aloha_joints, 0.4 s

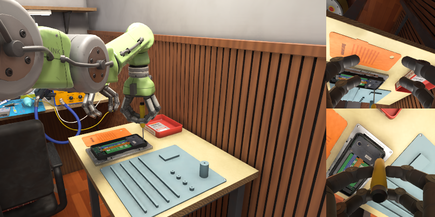R joints -35 19 45 36 136 125 -131, 517 103 923, 0 0 -100, 53 -85 0, 11, tips 19 -14 130, 18 13 131, -18 6 130, -18 -6 130. L joints 30 6 34 63 151 142 -65, 506 323 895, 9 -42 -90, 98 22 0, 60, tips 18 38 138, 18 -38 139, -18 -39 139, -18 38 139. Torso joints 770. Base. Camera 116 -478 1218, 61 72 -34, 76 -65 0
[0.520, 0.113, 0.597, 1.104, 2.628, 2.471, -1.134, 0.48, 0.018, 0.038, 0.138, 0.018, -0.038, 0.139, -0.018, -0.039, 0.139, -0.018, 0.038, 0.139, -0.604, 0.327, 0.790, 0.637, 2.376, 2.181, -2.290, 0.09, 0.019, -0.014, 0.130, 0.018, 0.013, 0.131, -0.018, 0.006, 0.130, -0.018, -0.006, 0.130, 0.770, 0.000, 0.000, 0.000]

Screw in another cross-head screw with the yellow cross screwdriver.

[0.520, 0.114, 0.597, 1.103, 2.628, 2.470, -1.134, 0.48, 0.018, 0.038, 0.138, 0.018, -0.039, 0.138, -0.018, -0.039, 0.139, -0.018, 0.039, 0.139, -0.636, 0.405, 0.630, 0.745, 2.344, 2.228, -1.350, 0.00, 0.018, -0.006, 0.126, 0.019, -0.001, 0.123, -0.018, -0.005, 0.122, -0.018, 0.006, 0.122, 0.770, 0.000, 0.000, 0.000]
